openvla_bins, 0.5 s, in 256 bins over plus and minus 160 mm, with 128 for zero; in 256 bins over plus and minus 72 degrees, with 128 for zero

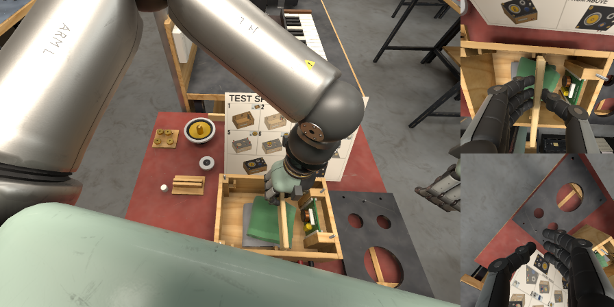R 464 82 454, 0 53 85, -69 61 -38, 11, tips 0 -11 145, 23 18 146, 0 18 147, -23 18 146. L 133 103 518, 0 53 85, 100 4 -3, 6, tips 0 13 144, 23 -11 146, 0 -11 147, -23 -12 146. Base. Camera 1474, 0 -53 -85

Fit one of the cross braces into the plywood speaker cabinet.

128 128 128 128 128 128 23 128 128 128 128 128 128 128 128 128 128 128 128 128 131 136 128 127 127 0 128 128 128 128 128 128 128 128 128 128 128 128 128 128 128
